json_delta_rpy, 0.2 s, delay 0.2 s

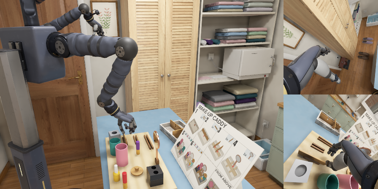R 181 -460 103, 0 -1 -100, 62 -78 1, 22, tips 15 28 124, 24 65 125, 7 65 125, -10 40 66, -21 39 60. L 590 41 577, 0 0 -100, -100 0 0, 96, tips 15 12 123, 21 -106 124, 4 -106 125, -13 -107 122, -28 -104 102. Base. Camera -603 -1008 632, 82 47 -32, 49 -87 -3

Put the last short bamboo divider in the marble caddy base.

{"right": {"position": {"x": -0.6, "y": 0.4, "z": -1.0}, "rotation": {"roll": 0.4, "pitch": -0.1, "yaw": 0.2}}}
